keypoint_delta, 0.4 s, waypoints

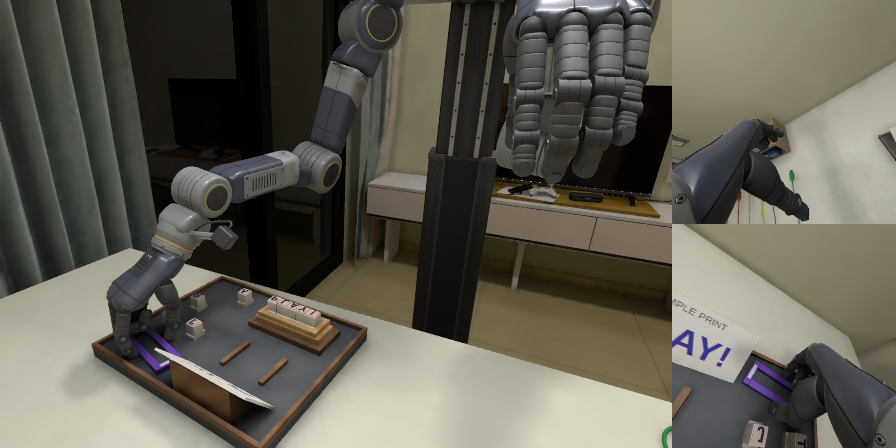R -269 364 470, -1 100 0, -67 -1 -74, 24, tips 15 19 125, 15 72 126, 7 44 74, -10 40 66, -21 39 59. L 145 41 297, 0 100 0, 31 0 95, 96, tips 15 12 123, 21 -106 124, 4 -106 125, -13 -107 122, -28 -104 102. Base. Camera 395, 1 34 94, 100 -2 0

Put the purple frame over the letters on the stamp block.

R500491501490500487514501514t501517496i503482495m500500498r500500498l500500499 L499500500500500500500500500
